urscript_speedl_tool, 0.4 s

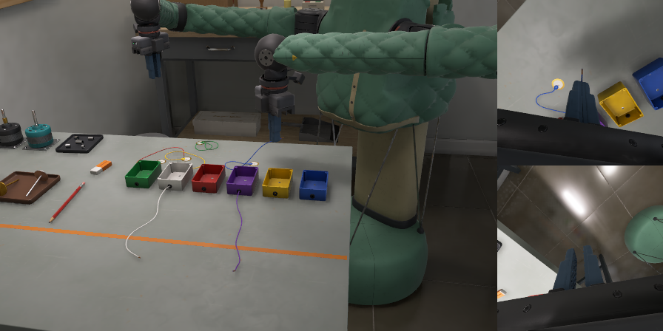R -313 424 1476, 0 100 -1, 66 0 75, 12. L 46 487 1098, 0 100 -1, 48 0 -88, 0. Camera 569, -2 46 89, 100 4 0

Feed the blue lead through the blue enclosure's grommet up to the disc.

speedl(in_tool([-0.001, 0.000, 0.000, 0.00, 0.00, 0.00]), a=5) # right
rq_move(227) # right
speedl(in_tool([0.029, 0.077, 0.000, 0.01, 0.00, 1.50]), a=5) # left
rq_move(255) # left
